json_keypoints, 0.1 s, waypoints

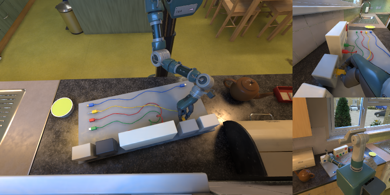R 675 -146 67, 62 -4 -78, -11 -99 -4, 0, tips 5 42 120, 15 66 126, 7 45 63, -10 43 56, -22 42 51. Base. Camera 850 -387 769, -45 9 -89, 23 97 -3
{"arm": {"points": [600.6, -141.5, 160.6, 676.5, -136.3, 67.4, 674.3, -156.2, 66.6], "thumb": [5.1, 42.4, 119.9], "index": [14.6, 66.2, 126.4], "middle": [6.5, 45.0, 62.6], "ring": [-10.2, 43.1, 55.8], "little": [-21.9, 41.9, 50.7]}, "base": [0.0, 0.0, 0.000]}

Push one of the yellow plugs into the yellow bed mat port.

{"arm": {"points": [601.9, -145.8, 159.4, 678.6, -138.5, 66.9, 677.0, -158.4, 66.2], "thumb": [20.4, 76.9, 99.1], "index": [26.7, 12.1, 93.0], "middle": [6.5, 45.0, 62.5], "ring": [-10.3, 43.4, 55.6], "little": [-21.4, 41.4, 51.3]}, "base": [0.5, 0.1, 0.001]}
